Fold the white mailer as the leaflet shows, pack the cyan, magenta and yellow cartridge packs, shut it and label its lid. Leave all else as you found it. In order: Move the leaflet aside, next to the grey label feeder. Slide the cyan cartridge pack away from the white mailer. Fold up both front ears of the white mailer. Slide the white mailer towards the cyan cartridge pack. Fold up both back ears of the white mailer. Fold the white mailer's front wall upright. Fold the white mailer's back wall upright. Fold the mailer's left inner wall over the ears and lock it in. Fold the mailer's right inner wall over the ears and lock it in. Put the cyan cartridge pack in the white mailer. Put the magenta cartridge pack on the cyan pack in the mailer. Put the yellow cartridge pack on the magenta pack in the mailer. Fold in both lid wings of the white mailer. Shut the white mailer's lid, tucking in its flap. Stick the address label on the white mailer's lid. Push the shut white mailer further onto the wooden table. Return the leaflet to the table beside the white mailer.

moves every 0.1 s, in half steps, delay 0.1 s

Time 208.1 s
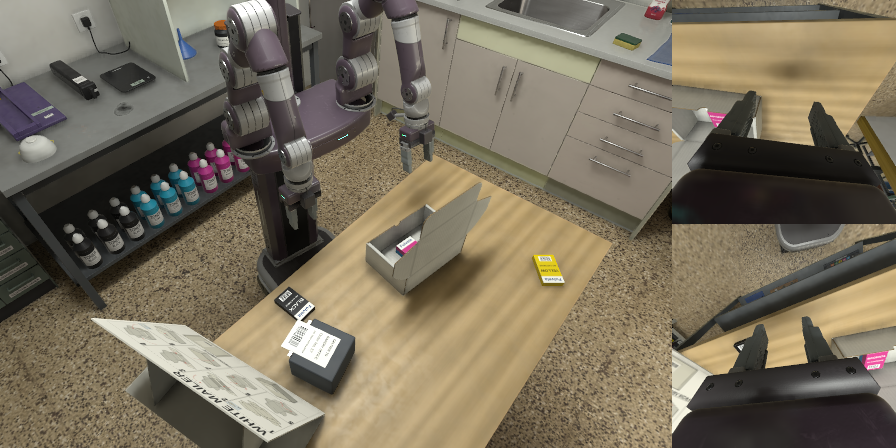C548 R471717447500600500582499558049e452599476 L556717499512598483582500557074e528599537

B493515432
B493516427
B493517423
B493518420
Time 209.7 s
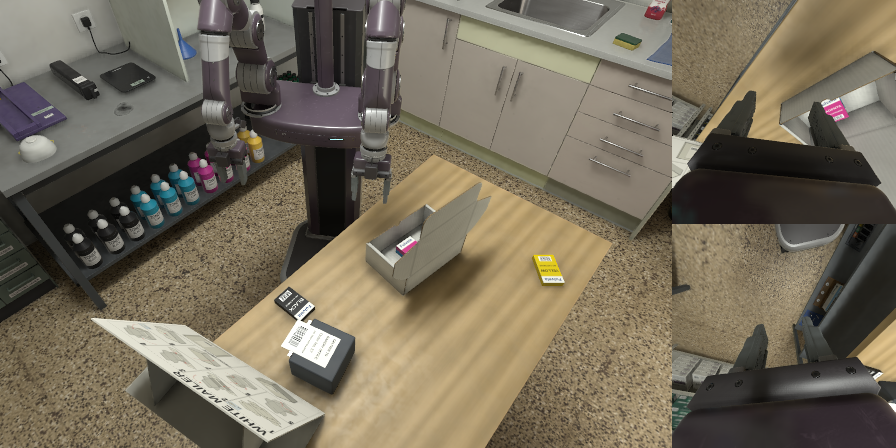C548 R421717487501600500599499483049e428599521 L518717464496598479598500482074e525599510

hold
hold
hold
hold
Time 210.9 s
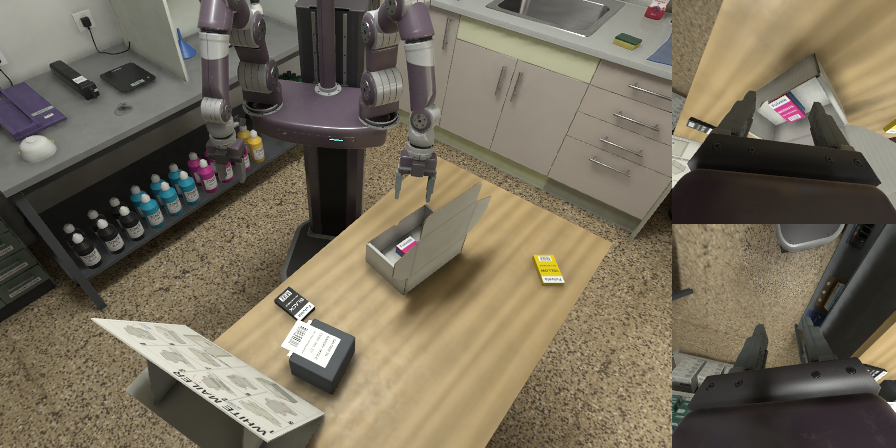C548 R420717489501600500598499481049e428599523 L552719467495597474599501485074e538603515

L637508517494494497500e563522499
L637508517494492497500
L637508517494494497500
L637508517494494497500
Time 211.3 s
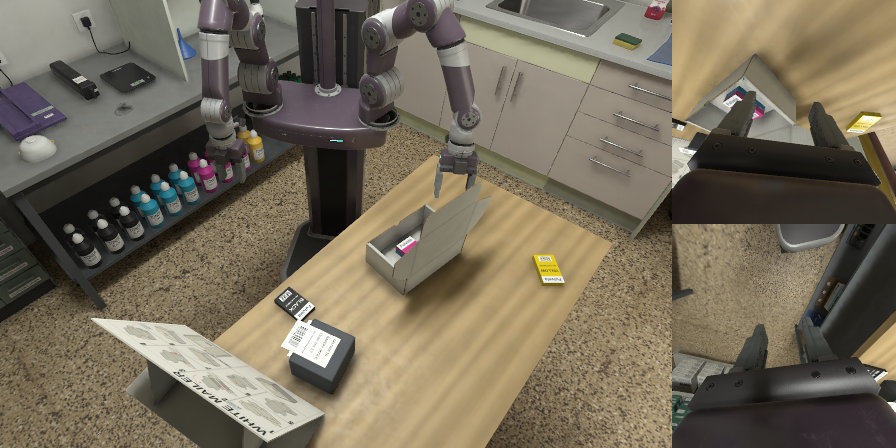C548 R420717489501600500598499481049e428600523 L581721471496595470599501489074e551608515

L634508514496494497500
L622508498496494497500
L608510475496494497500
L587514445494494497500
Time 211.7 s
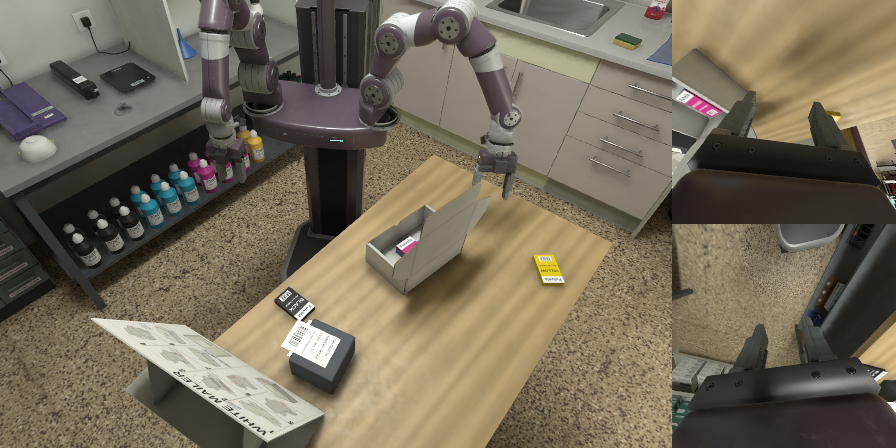C548 R420717489501600500598499481049e428600523 L607723471497594467600501492074e567615514

L569518419494494497500
L562518405494494499500
L557518400494494499500
L557518400494494499500
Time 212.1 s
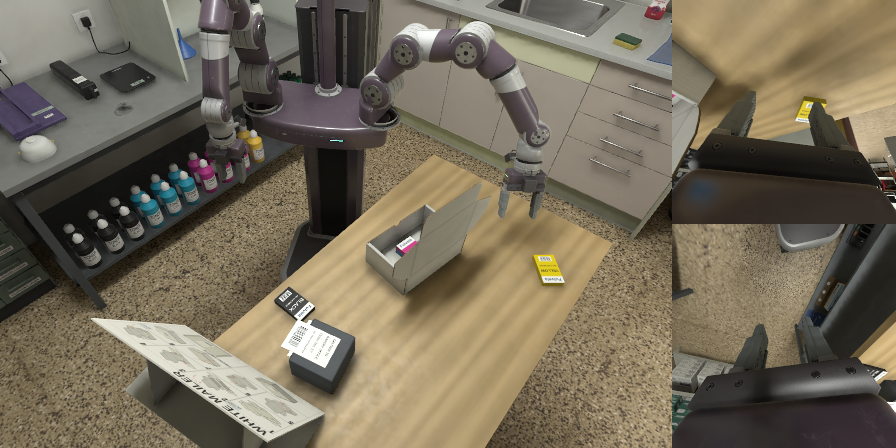C548 R420717489501600500598499481049e428599523 L623728454498593464600501496074e578626505

L557518399494494499500
L557518399494494499500
L554518406494494497500
L533510441
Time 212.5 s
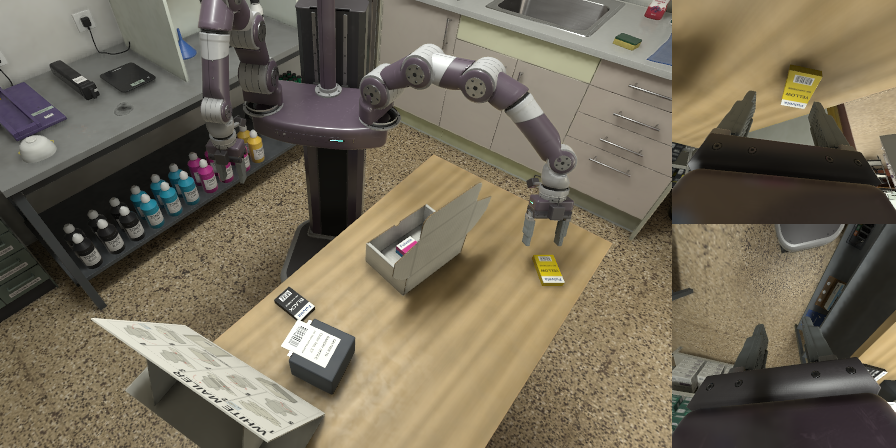C548 R420717489501600500598499481049e428599523 L635733433499592461600501500074e586642494

L510502477496498497500
hold
hold
hold
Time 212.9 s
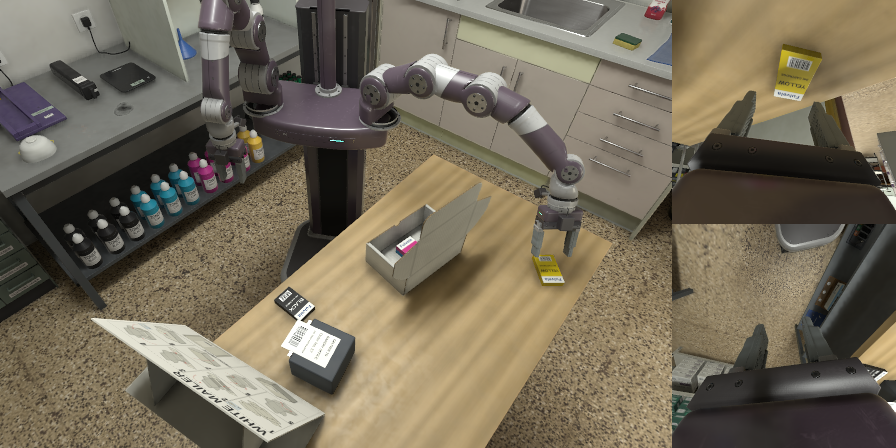C548 R420717489501600500598499481049e428599523 L637734427501592460600500501074e588650490

hold
L509522506500502500500
L516546511500504500500
L515556507
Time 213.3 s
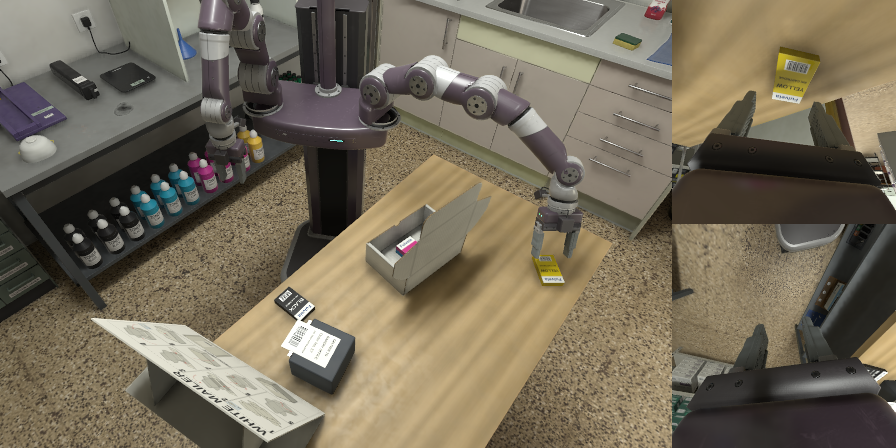C548 R420717489501600500598499481049e428600523 L639737428500592460600500500074e589652490

L508552499498502500496
L502538498
L500522498500500500496
L500508500
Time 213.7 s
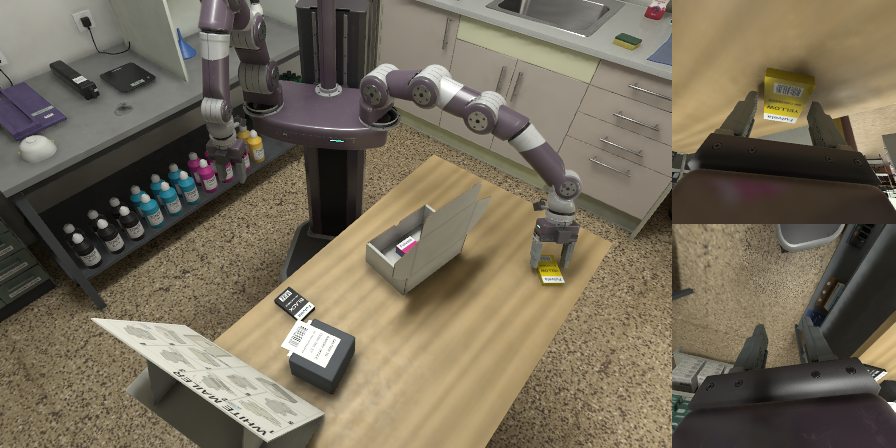C548 R420717489500600500598500481049e428600523 L640747428499591459600500499066e591663489

L498502502498500498496
L498500502
L498498502500500500496
hold
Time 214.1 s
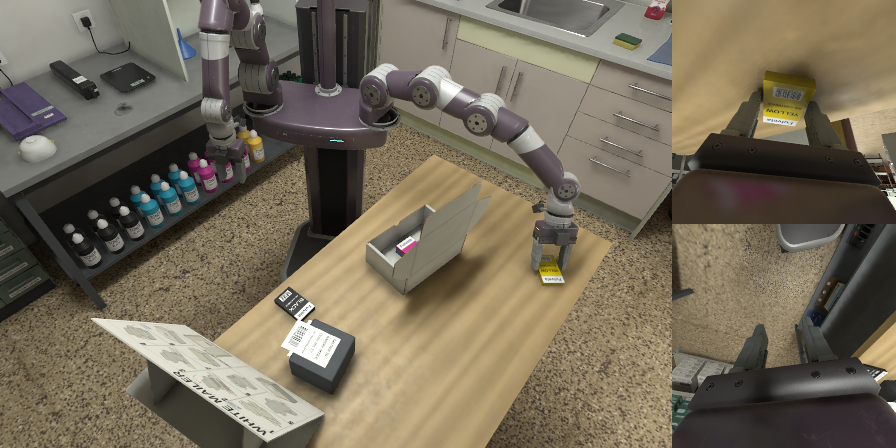C548 R420717489501600500598499481049e428600523 L640749428500591459600500499058e591664489

L500496502500500500496
hold
L497496504500500500496
hold
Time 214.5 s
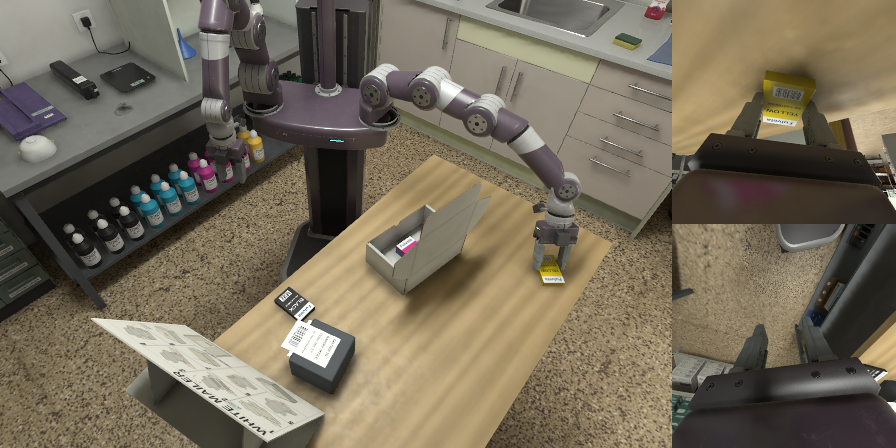C548 R420717489500600500598500481049e428600523 L640749428500591460600500499055e591665489

L499494506
L499474528500500500506
L496452556
L477444573
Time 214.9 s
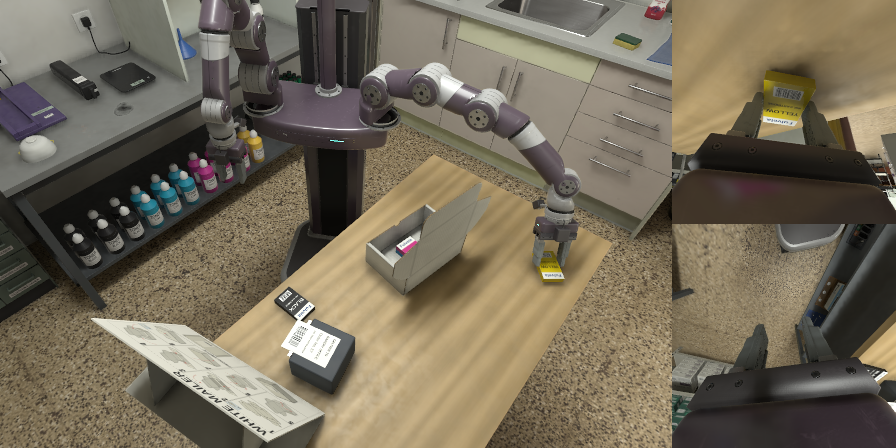C548 R420717488500600500598500481049e428600523 L641746431500591459600500499054e591661490

L454452577502502500500
L425462580504504501500
L404468580506506501500
L394470582508506501500
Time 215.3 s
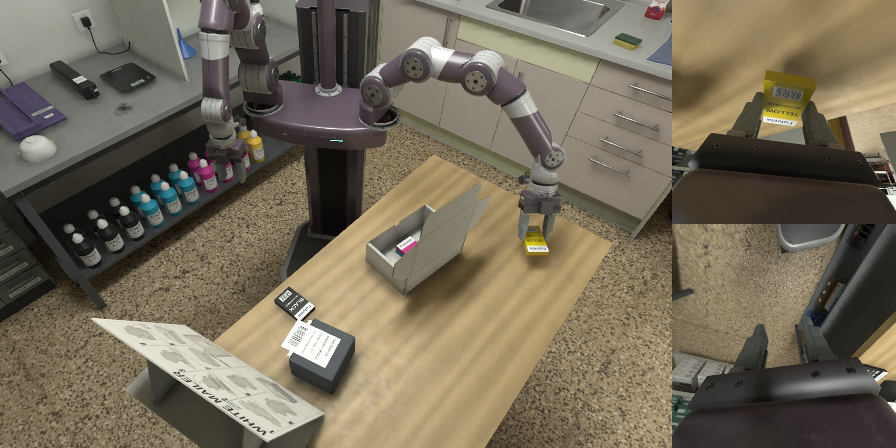C548 R420717489500600500598500481049e428600523 L629736447500592460600499498054e586640499

L391472584508506501500
L391474584508506501500
L392474582506506501500
L392474582506506501500
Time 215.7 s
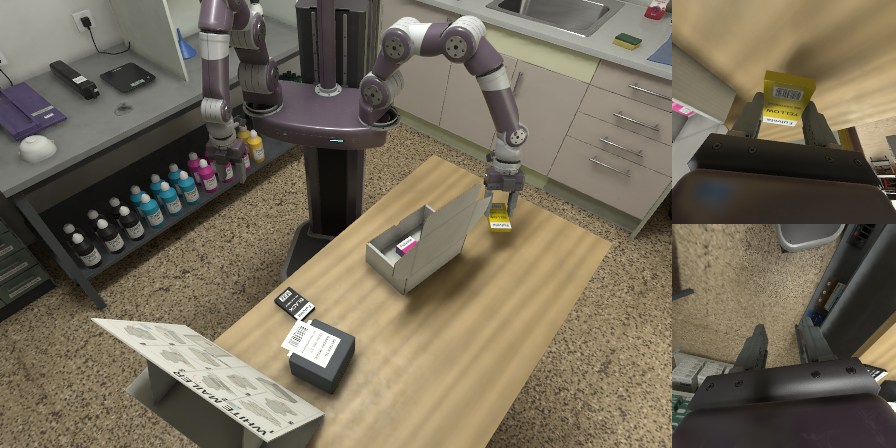C548 R420717489500600500598500481049e428600523 L607731464499594465600499494054e573623508

L391474584508508501500
L392474582508508501500
Re500500498 L393474572508506501500e434448539
L393478550506506501500e445452523
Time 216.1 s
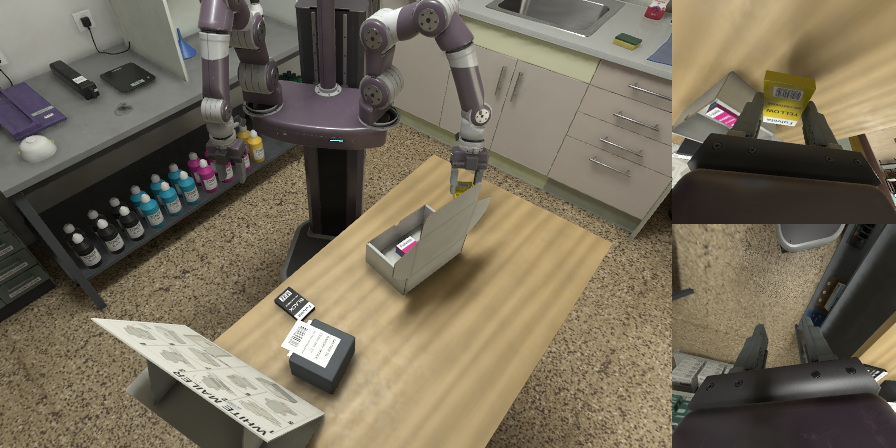C548 R420717489500600500598500481049e428600523 L585725481498595468599498490054e557612519

Re497494493 L394484522506506501500e454456506
Re498498500 L398488492506504503500e459468493
Re499502504 L399490472506504503500e458478486
L399490461504504503500
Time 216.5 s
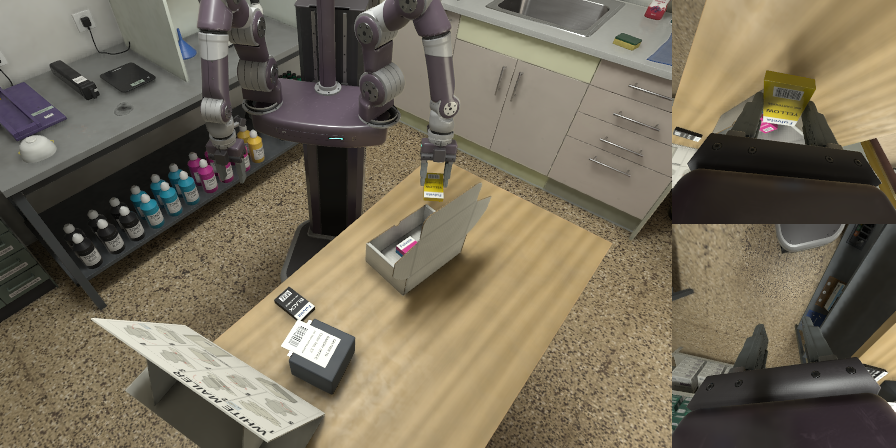C548 R420717489500600500598500481049e428599522 L564721483498596473599499487054e545603521

L398490459504504503500
L398488459504506503500
L400488460504506503500
L400488460504504503500
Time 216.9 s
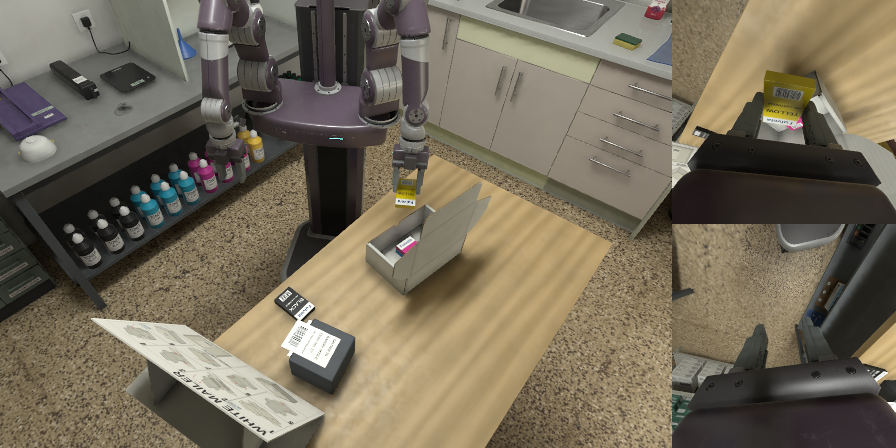C548 R420717489500600500598500481049e428599522 L543719475497597476599499484054e537599516

L403488462504504503500
L422490470
L443492478502502502500e472500485
L453492481502502500500e476504496
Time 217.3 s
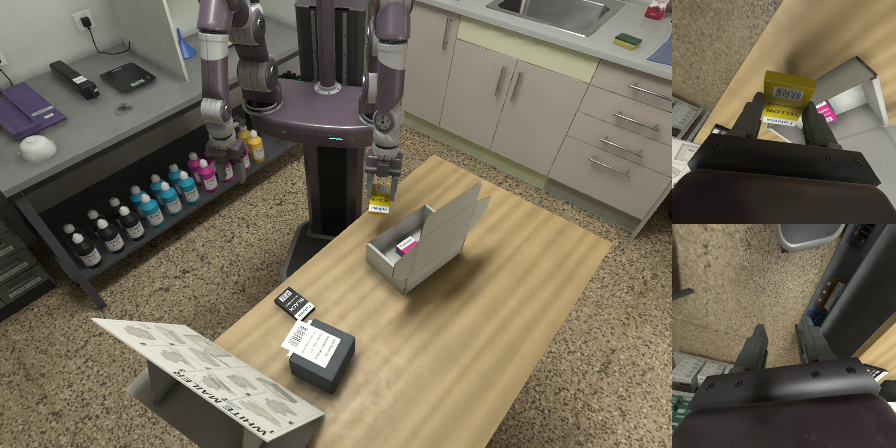C548 R420717489501600500598500481049e428599522 L526718467497598479598499482054e529596506

L457492482502502498500
L470492486
L485494493
hold
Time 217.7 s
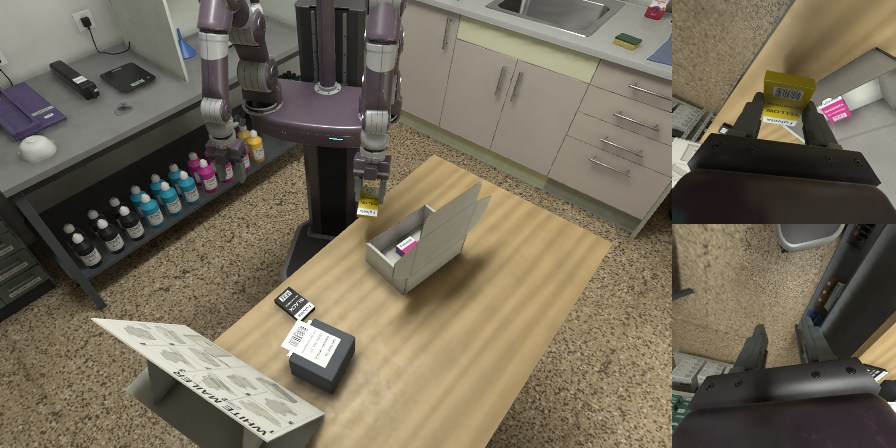C548 R420717489501600500598499481049e428599522 L518717464496598480598500481054e524597504

hold
hold
hold
B500500501
B501499508
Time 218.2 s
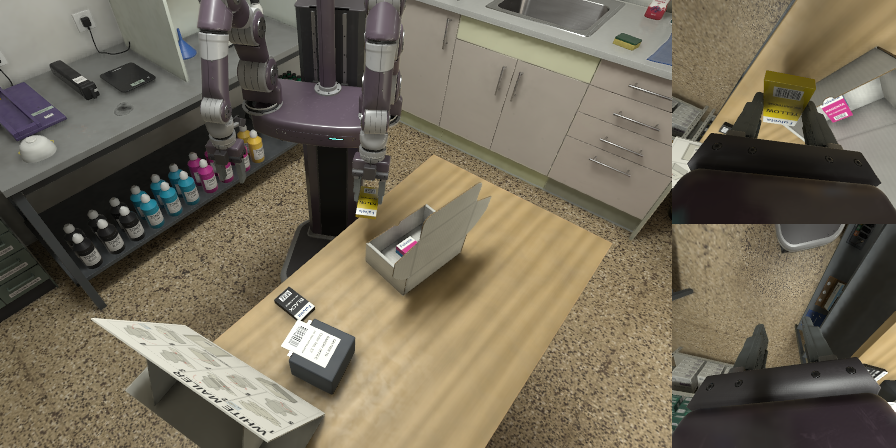C548 R420717489501600500598499481049e428599522 L518717464496598479598500481054e524597505

B502496518
B504494530
B505492540
B506490550
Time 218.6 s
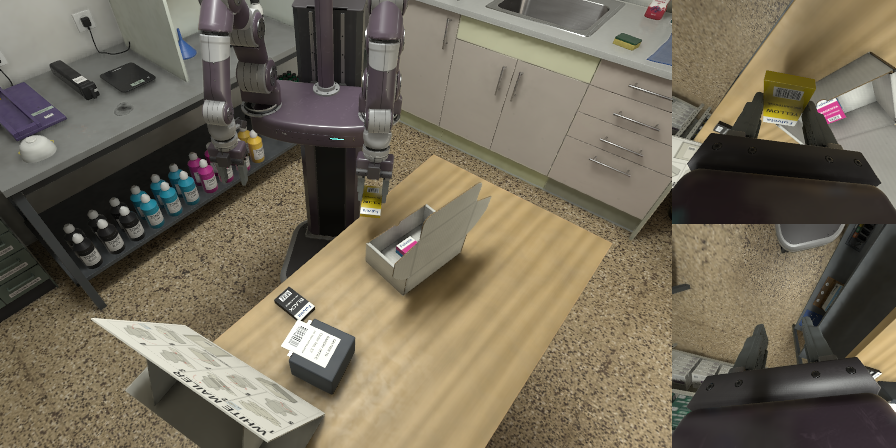C548 R422717485501600500599499486049e428599519 L521717465497598479599500485054e525597506

B508489558
B509488566
B509487572
B510485576
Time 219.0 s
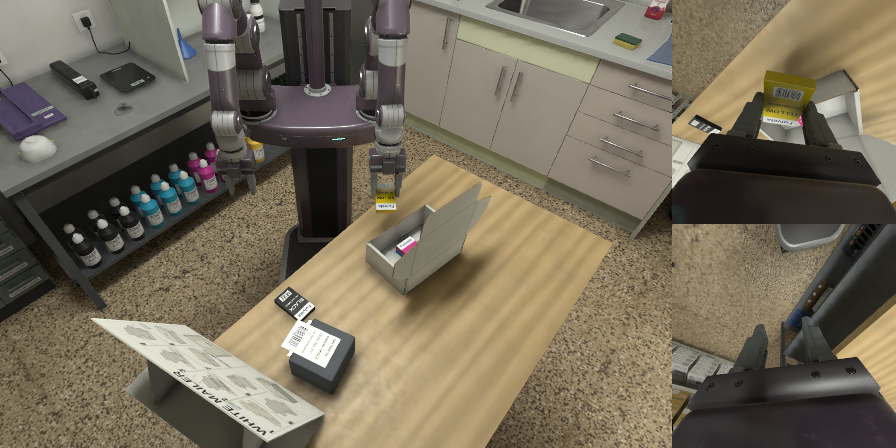C548 R430717473501600500600499502049e431599508 L531717470501598479600500502054e529597511

B511485579
B511485581
B511485581
B510485579
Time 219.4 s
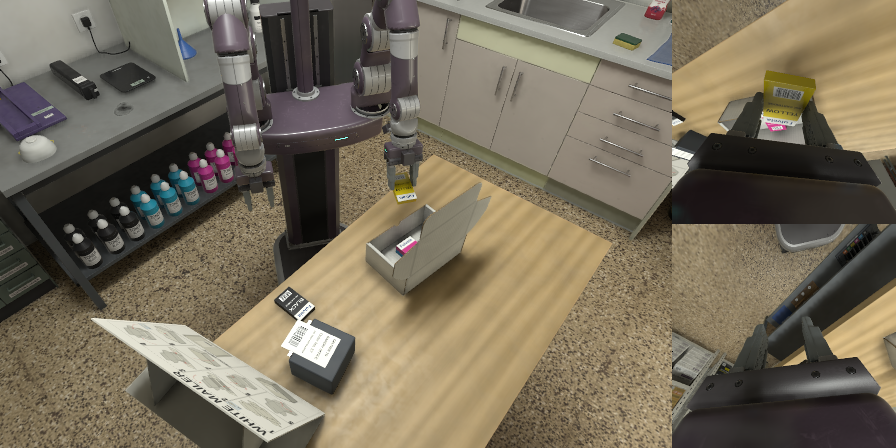C548 R445717459501600500597499525049e438599493 L544717479506598480597500525054e532597519

B510486576
B509486571
B508487564
B507489557
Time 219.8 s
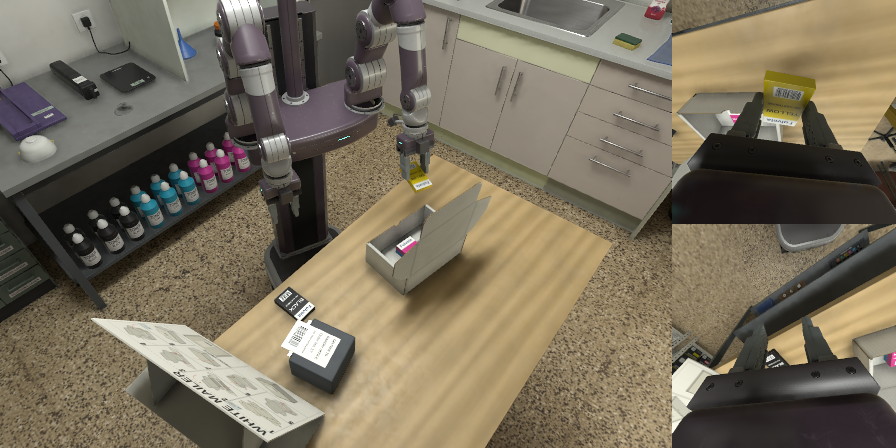C548 R462717450500600500589499546049e448599481 L554717491510598482589500546054e534597527

B507491549
B505493539
B504495528
B502497517
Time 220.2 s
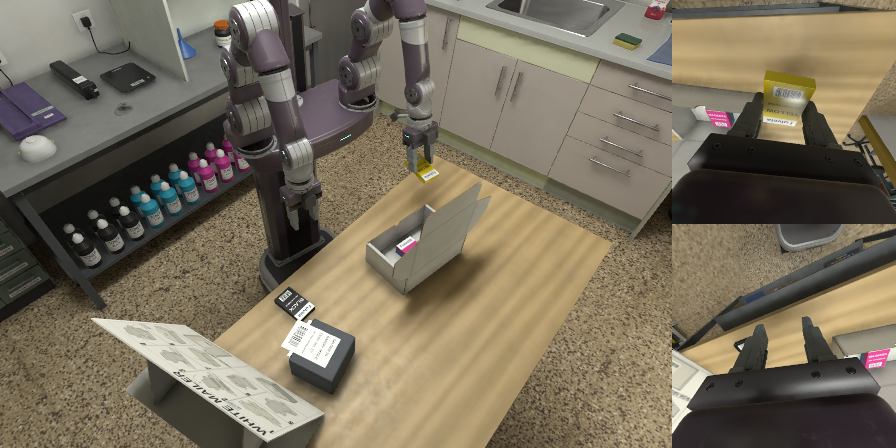C548 R474717445500600501581499559049e455599474 L559717500512598483581500559054e534597533

hold
hold
hold
hold
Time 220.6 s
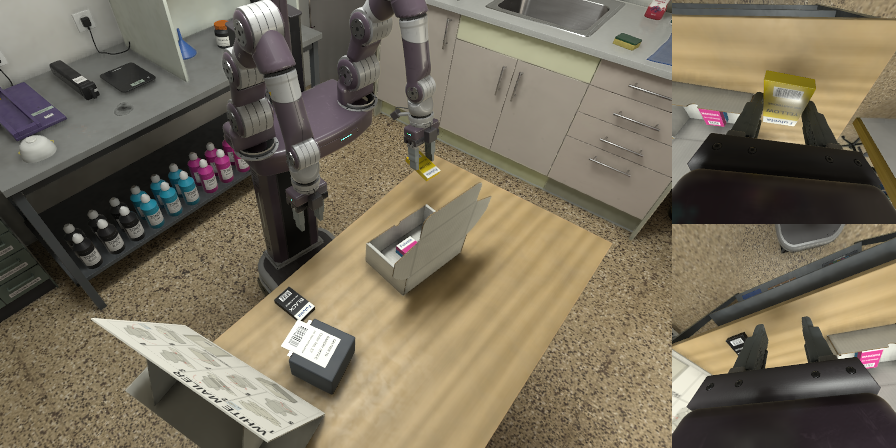C548 R477717445500600500579499561049e457599473 L560717502513598484579500561054e533597534

L499500494
L493504460496500497500
Re500500498 L488506423495500495500e490520464
L485508402493498493500
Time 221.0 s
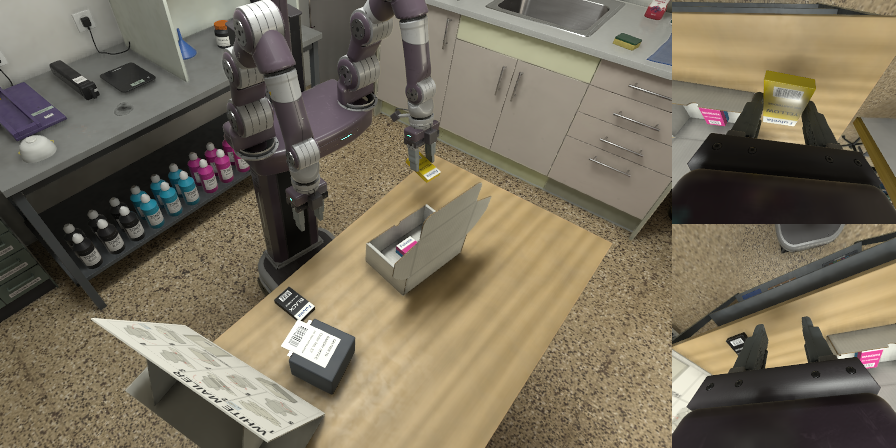C548 R477717445500600500579499561049e457599473 L560717499514598483579500561054e534597532

L482510397491498492500
L482510399489500494500
L482510399489500494500
L484510399491500494500
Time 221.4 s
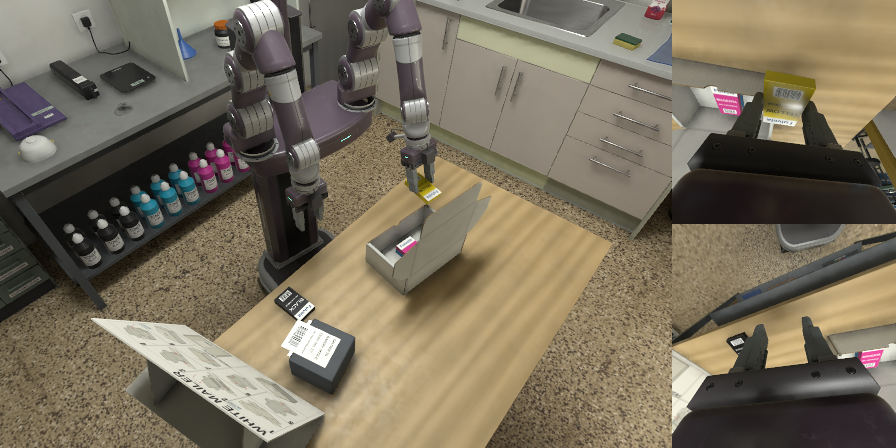C548 R477717445500600500579499561049e457599473 L557720478518596478579499562054e530604522

L484508398491498494500
L484508398491498494500
L484508398489500494500
Re500500498 L484508399489500494500e486548455
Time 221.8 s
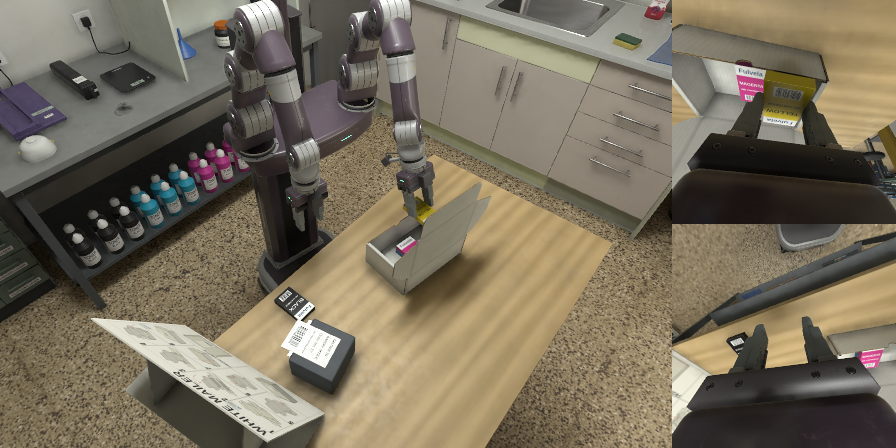C548 R477717445500600500579499561049e457599473 L553723456522594474578499563054e528612511

Re501500496 L484508408491500496500e487548457
L490504441
hold
L498496500498500500500
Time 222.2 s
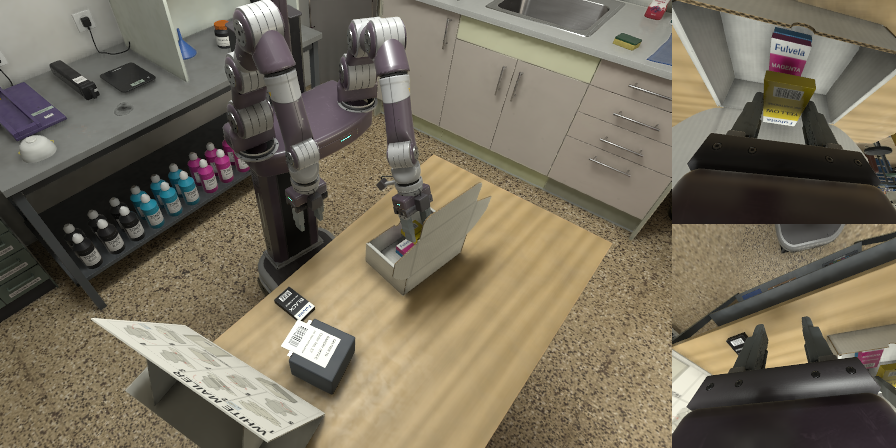C548 R477717445500600500579499561049e457599473 L551725438525592469578500563054e525620502

L499496504
L500498502
L500504502
L500524502
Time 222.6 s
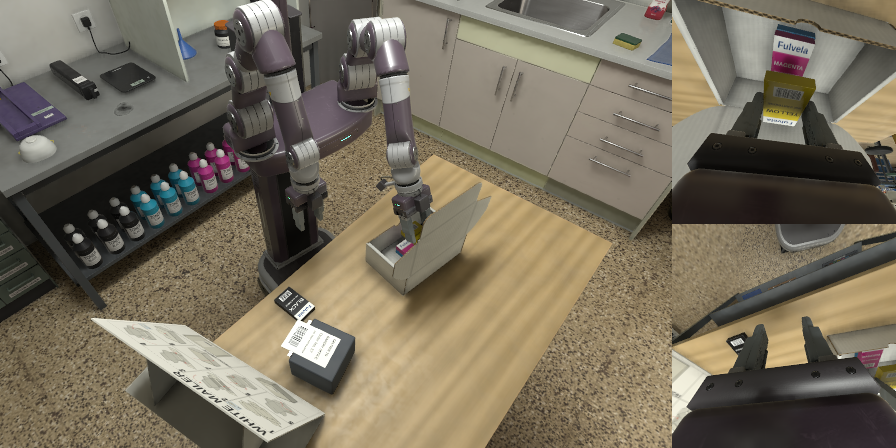C548 R477717445500600500579499561049e457599473 L551725438525591468578500563054e525620502

L501546504
L501554506
L499550506
L499538504
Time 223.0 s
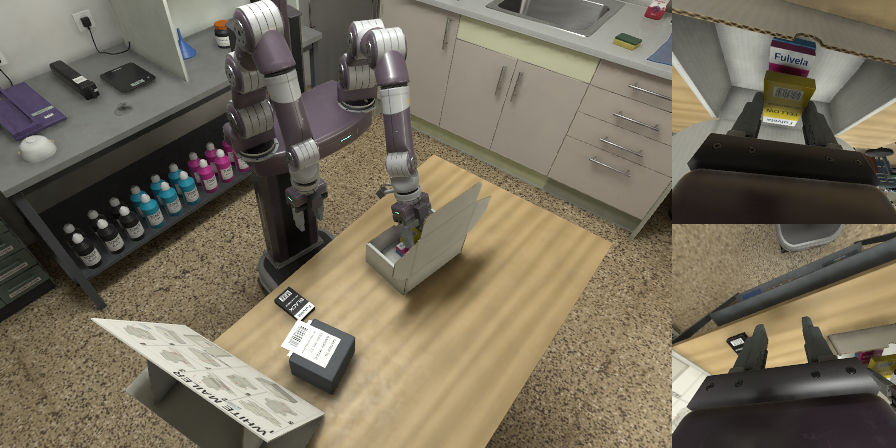C548 R477717445500600500579499561049e457599473 L551733438525592469578500563054e526626500

L500524502498500498515
L500510502
hold
hold
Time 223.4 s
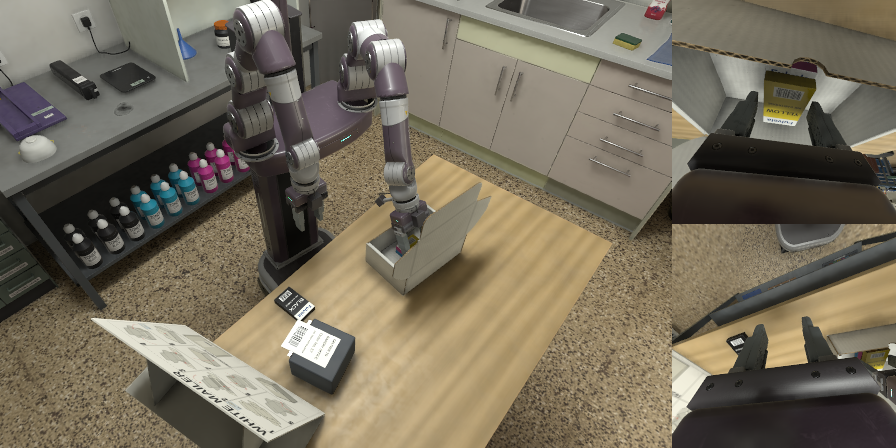C548 R477717445500600500579499561049e457599473 L551740438526591468578500563069e526631499

hold
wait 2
R523486484494474501500 L499460504
R547476464488446500500 L501424504500502500497
R558472458486434499500 L510416514504514499500
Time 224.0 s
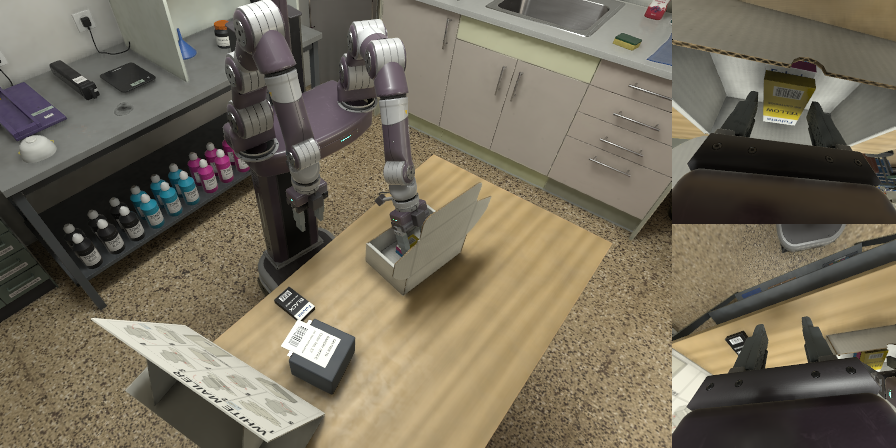C548 R479716443500600499575500567049e458599473 L551737438526591468578500563069e526629499

R561472456486434499500 L522430522509530494500
R561470456486436499500 L535444531514548490500
R559470456486436499500 L544454538517560487496
R559472456486436499500 L549458541517564485500
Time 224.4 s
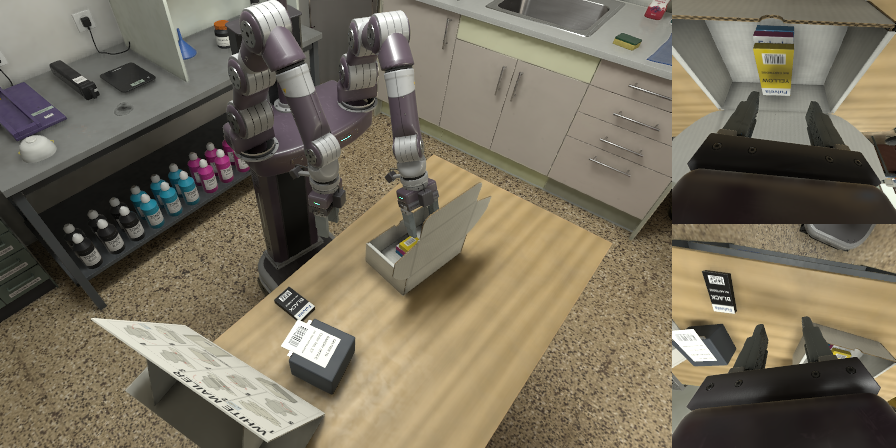C548 R491710433503599490535508593049e461600473 L555722442523592468589493546066e528616506

R561472456486436499500 L549460541517564485496
R561470456486434499500 L549460541519566485500
R559470456486434499500 L549458541519566485497
R558472458486436499500 L549458541517566485500
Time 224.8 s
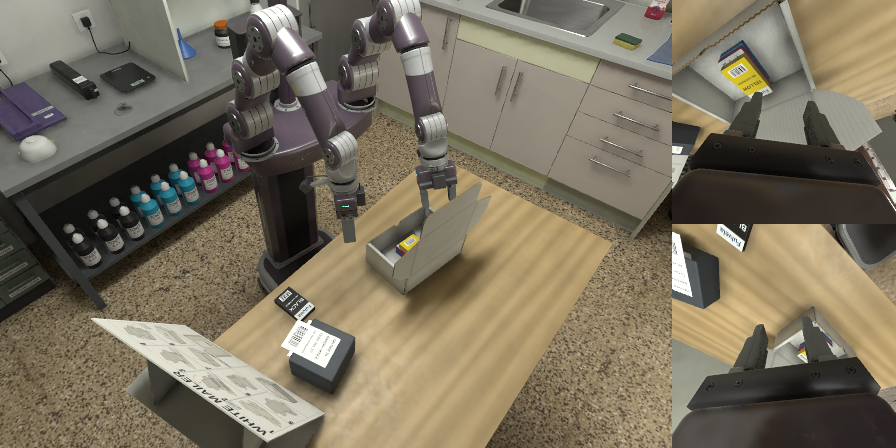C548 R504705423510598484488517598049e464601471 L566713450519593469598480499058e534609513

R559472456486438499500 L549460541517566483496
R557474453488446498500 L549460541517566483500
R556476451490460498500 L548460539517564485500
R553480444494478499500 L551464523515556486500
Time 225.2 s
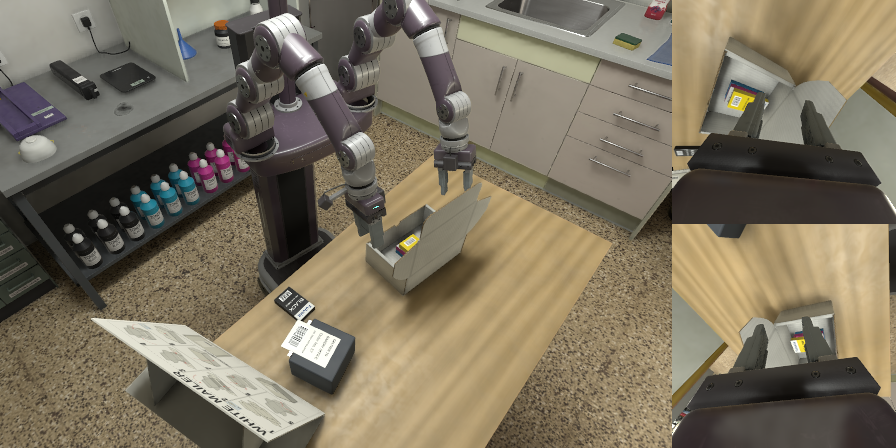C548 R517699413518597482447525581049e468605467 L577705458515595473583473451051e538606520

R546484445 L551468501512544488500
R529492465 L552476473507524493500
R508498487 L548482458
L530488469
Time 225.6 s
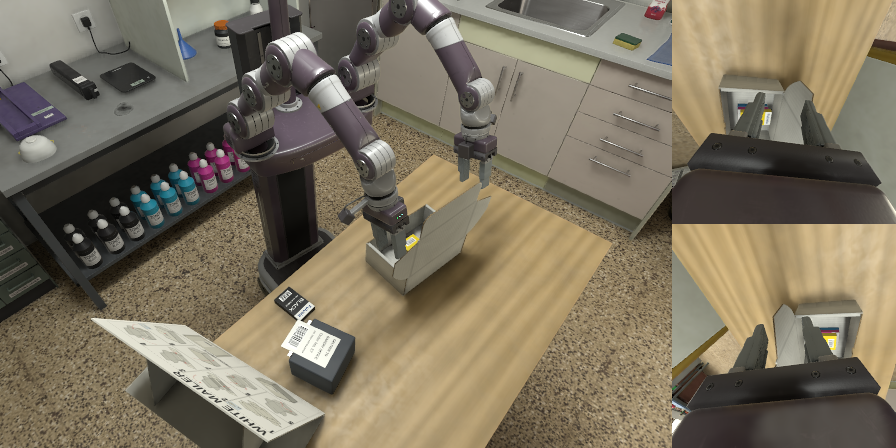C548 R527696403520596482439527575049e474611461 L588698459514596476561473426051e542607520

hold
L498496502498500498500
hold
hold
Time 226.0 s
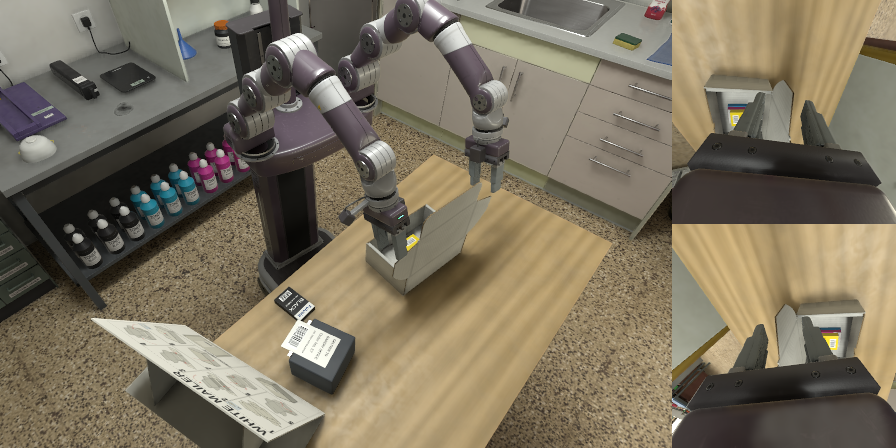C548 R527696403520596481439527575049e473611461 L592697455514596476561473426051e544610518

R500518498502500502496 L503518496504500503494
R503538496505500505491 L505538495507500505489
R503546496507500505500 L507548493507500505500
R500542498507500505482 L507542495505500505482
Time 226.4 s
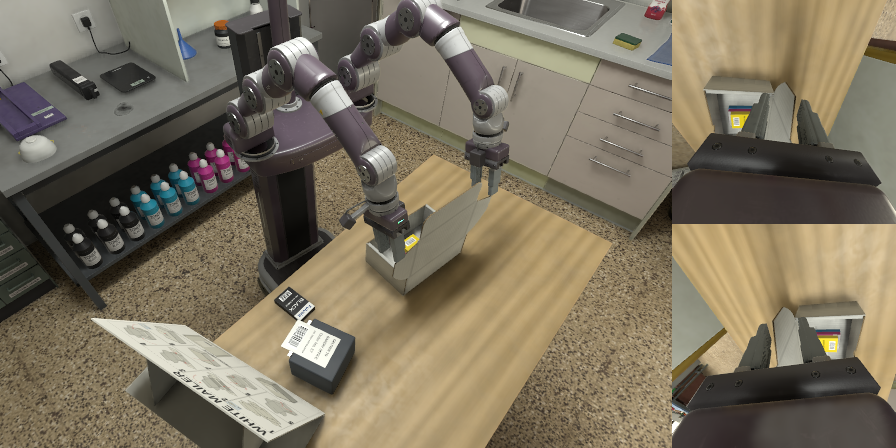C548 R527700403518597483439525575040e475613459 L592701454512597479561476425040e546613515

R495526505 L497524506504500503500
R489510514502500500490 L489508514502500500490
R485500518 L485498518
R485498516 L485500516
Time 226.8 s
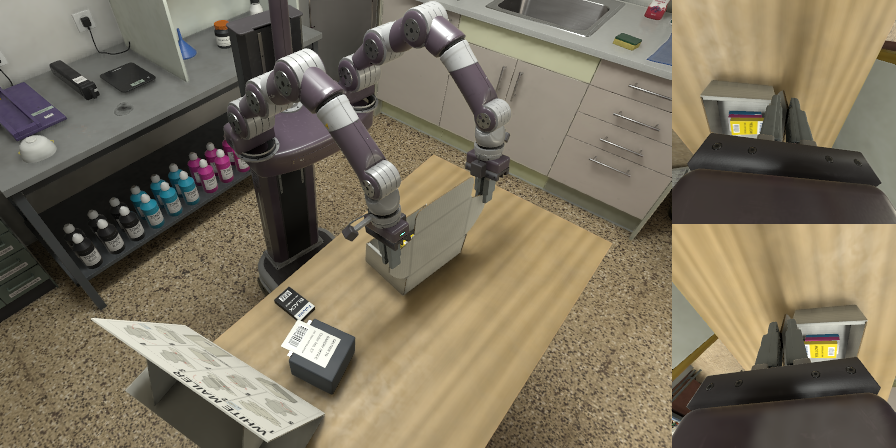C548 R527706403516598486438521576012e477616457 L593707454510598482562480424012e548616513

R492500509 L492500509
L497500504
R500500502
R498498502500500500488 L498498502500500500488
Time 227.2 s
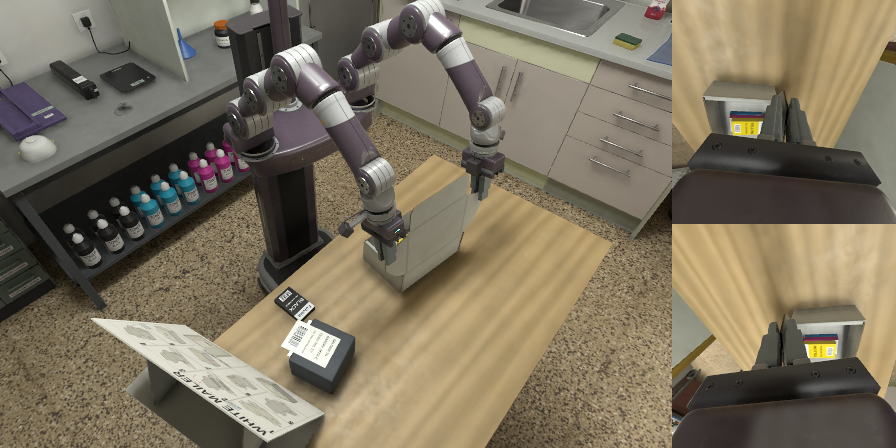C548 R525707405516598486438521576012e476615457 L591708456510598482562479424012e547614514

hold
hold
R500498502 L500498502
hold
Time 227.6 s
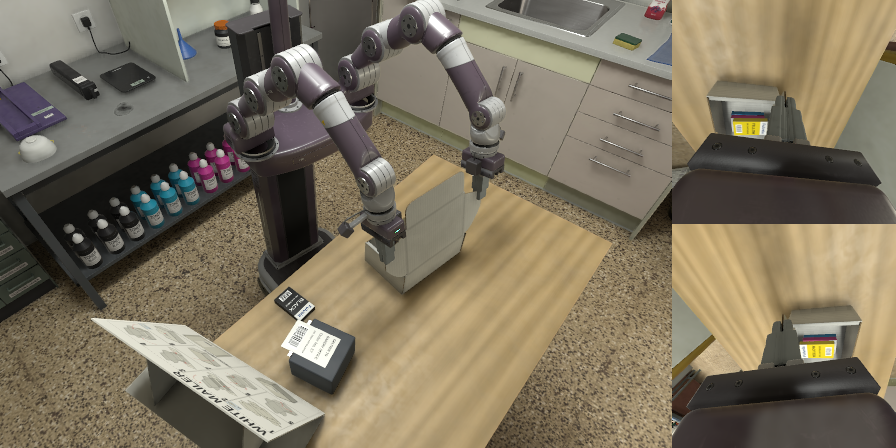C548 R525707405516598487438520576002e476615457 L591708456510598482562480424002e547614514

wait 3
R498498502498500500500
hold
hold
R494502509501520496500 L492498509497480504500
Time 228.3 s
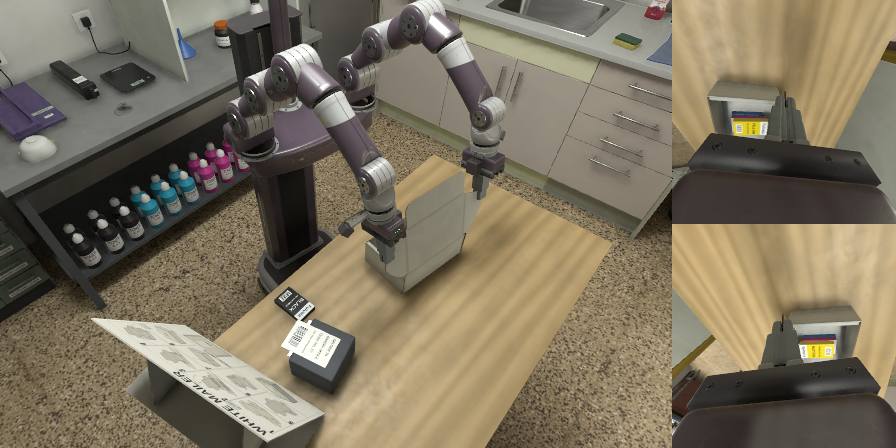C548 R525707405516598487438520576002e476615458 L591708456510598482562480424002e548614514

R489504518505540493500 L483500515495460507500
R488502524506548491500 L478502518493452507500
R489502525505548493500 L477502516492452509500
R491504525507548493500 L477502514494450509500
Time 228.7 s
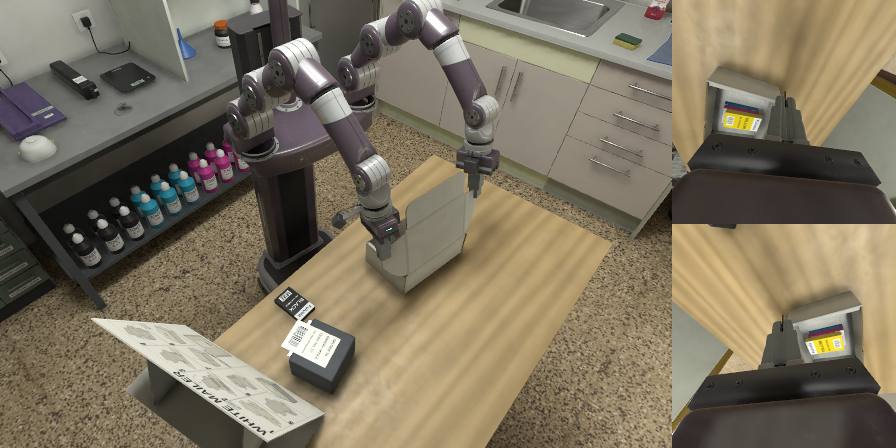C548 R523707408517597485463520591002e475613460 L588708459511597480581479444002e546612516

R493506525508550491500 L476504510494450509500
R495504526508550491500 L476504510494452509500
R497502526507548493500 L474502510494452509500
R499502526508548491500 L475500506494452509500
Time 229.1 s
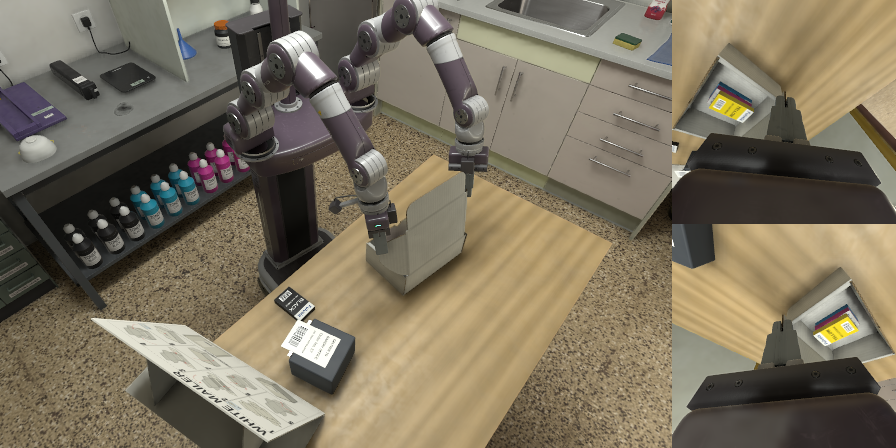C548 R522708413517597484499517599002e474611462 L583709461512597480596483477002e543610517

R502502525508548491500 L475502504494450509500
R504502525508548491500 L475502502494450509500
R506502523508548491500 L476500500494450509500
R508500524508550491500 L476500498494450509500
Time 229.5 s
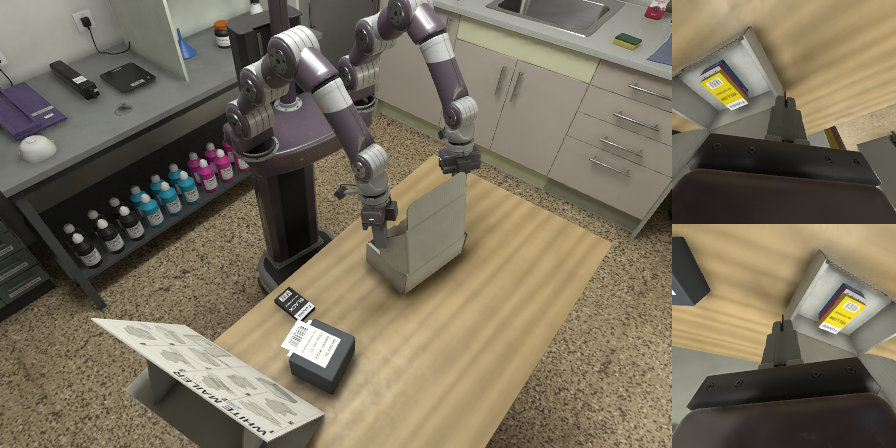C548 R523709418516597483534511593002e475609465 L578710461514597480599489513002e540609517

R510500522508550491500 L476500496492450509500
R510502522506550489500 L477500494492450509500
R512502523504550487500 L477500494490450508500
R510504522503548484500 L477504494487450506500
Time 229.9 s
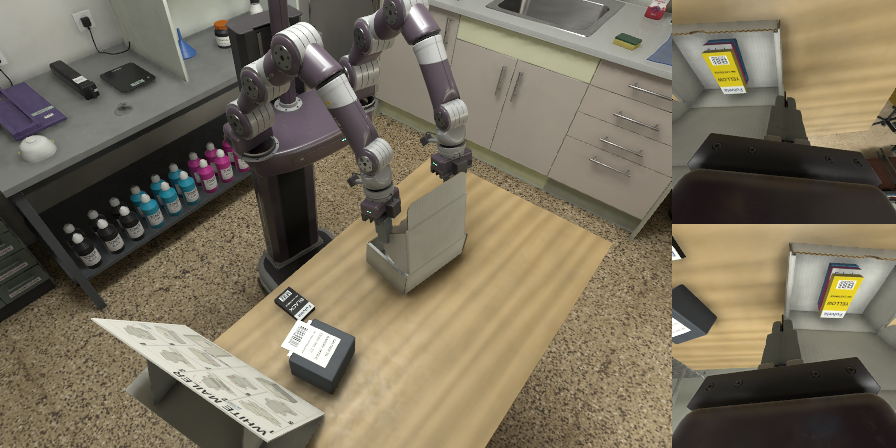C548 R526710423516597481565505576002e476609468 L573711459515597480588496547002e537608517

R509506520499546482500 L478506496483452503500
R501510516493534481500 L483510503482466497500
R494514513489518482500 L490514510481482491500
R488514512487506483500 L495514515482492489500
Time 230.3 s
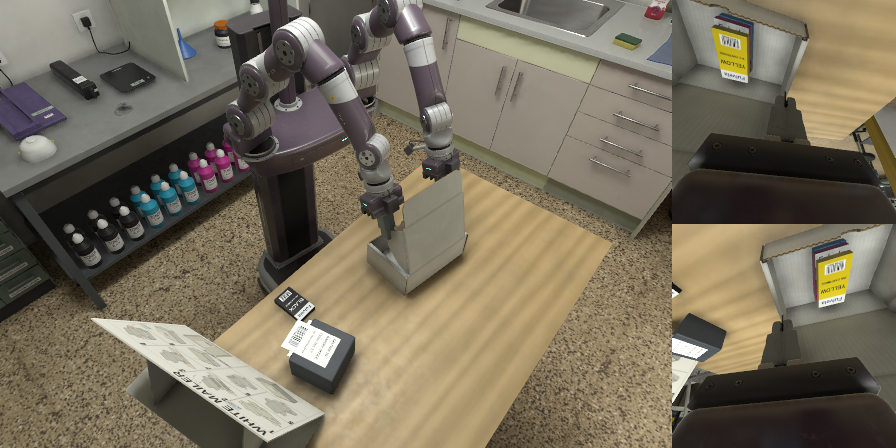C548 R528711427521594472582498557003e477608472 L569712458522594473573502568003e534607517

R486514512486502487500 L497514516484498487500
R486516510486498489500 L498514514486502485500
R484516509486494489500 L498514514488506486500
R482516509485490491500 L501514516489508484500
